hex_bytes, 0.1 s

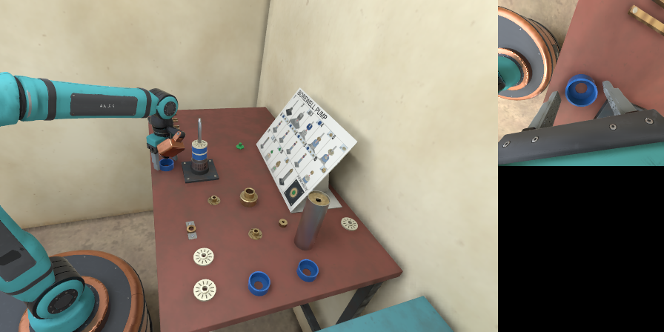R -242 598 815, 0 100 0, 57 0 82, 74. Camera 624, 6 58 81, 99 -11 0

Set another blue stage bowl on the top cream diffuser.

80080080080080080089D
